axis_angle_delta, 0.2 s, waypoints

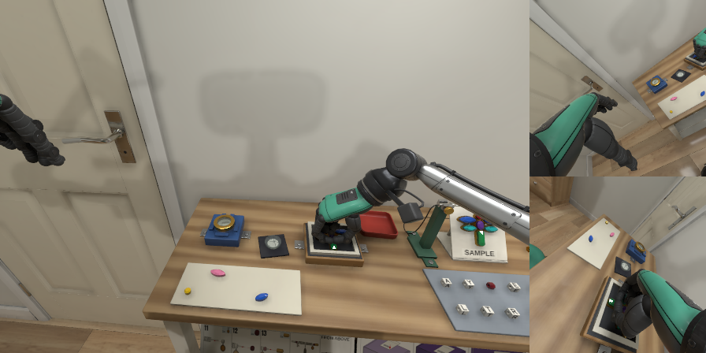R 565 -106 30, 1 0 -100, 9 100 0, 0, tips 17 40 105, 19 51 107, 6 44 74, -10 40 65, -21 39 59. L 379 300 297, 0 0 -100, -100 0 0, 96, tips 15 12 123, 21 -106 124, 4 -106 125, -13 -107 122, -28 -104 102. Base. Camera 181 7 434, 85 7 -52, 7 -100 -1

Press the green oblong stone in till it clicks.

right position: -0.1 -0.1 -1.5; rotation: -0.61 0.68 0.40 0.4; gripper: 0.1; thumb: 0.0 0.2 0.0; index: 0.1 -0.5 -0.2; middle: 0.0 0.0 -0.2; ring: 0.0 0.0 -0.3; little: 0.1 0.0 -0.2
left position: 0.2 0.0 0.0; rotation: -0.60 0.80 0.03 0.1
base: 0.0 0.0 0.0
